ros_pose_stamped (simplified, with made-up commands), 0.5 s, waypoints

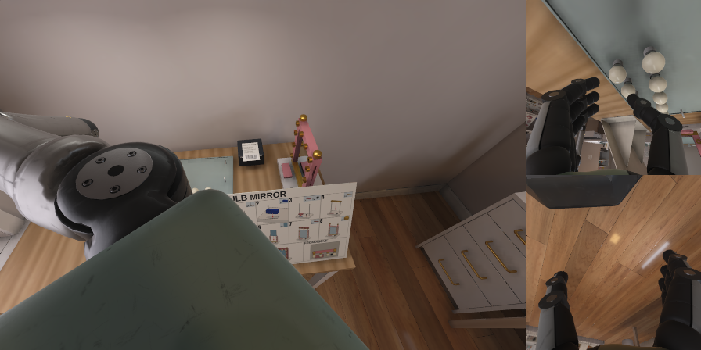R 92 -351 411, 0 -12 -99, 100 4 -1, 126, tips 0 -79 143, 23 77 145, 0 78 144, -23 78 145. L 14 646 853, 15 -43 -89, 93 37 -3, 41, tips 0 30 145, 23 -29 147, 0 -29 147, -23 -29 147. Base. Head 49 53. Camera 99 58 1526, 40 45 -80, 75 -66 0
right_pose: {position: {x: 0.0915, y: -0.3510, z: 0.4114}, orientation: {x: 0.693, y: 0.718, z: -0.043, w: 0.041}}
right_gripper: {position: 0.1261}
right_thumb: {thumb_x: 0.0000, thumb_y: -0.0789, thumb_z: 0.1434}
right_index: {index_x: 0.0230, index_y: 0.0770, index_z: 0.1449}
right_middle: {middle_x: 0.0000, middle_y: 0.0776, middle_z: 0.1443}
right_ring: {ring_x: -0.0230, ring_y: 0.0779, ring_z: 0.1446}
left_pose: {position: {x: 0.0142, y: 0.6463, z: 0.8533}, orientation: {x: 0.543, y: 0.807, z: -0.142, w: 0.187}}
left_gripper: {position: 0.0410}
left_thumb: {thumb_x: 0.0000, thumb_y: 0.0300, thumb_z: 0.1448}
left_index: {index_x: 0.0230, index_y: -0.0286, index_z: 0.1466}
left_middle: {middle_x: 0.0000, middle_y: -0.0288, middle_z: 0.1466}
left_ring: {ring_x: -0.0230, ring_y: -0.0291, ring_z: 0.1466}
base: {forward: 0.0000, left: 0.0000, turn_left: 0.000}
head: {pan: 0.849, tilt: 0.921}

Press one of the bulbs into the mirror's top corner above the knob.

right_pose: {position: {x: 0.0918, y: -0.3510, z: 0.4114}, orientation: {x: 0.693, y: 0.718, z: -0.043, w: 0.040}}
right_thumb: {thumb_x: 0.0000, thumb_y: -0.0795, thumb_z: 0.1426}
right_index: {index_x: 0.0230, index_y: 0.0769, index_z: 0.1452}
right_middle: {middle_x: 0.0000, middle_y: 0.0777, middle_z: 0.1443}
left_pose: {position: {x: 0.0165, y: 0.6456, z: 0.8518}, orientation: {x: 0.543, y: 0.806, z: -0.142, w: 0.188}}
left_gripper: {position: 0.0414}
left_thumb: {thumb_x: 0.0000, thumb_y: 0.0295, thumb_z: 0.1448}
left_index: {index_x: 0.0230, index_y: -0.0290, index_z: 0.1467}
left_middle: {middle_x: 0.0000, middle_y: -0.0291, middle_z: 0.1466}
left_ring: {ring_x: -0.0230, ring_y: -0.0294, ring_z: 0.1468}
base: {forward: 0.0001, left: 0.0001, turn_left: 0.000}
head: {pan: 0.847, tilt: 0.921}
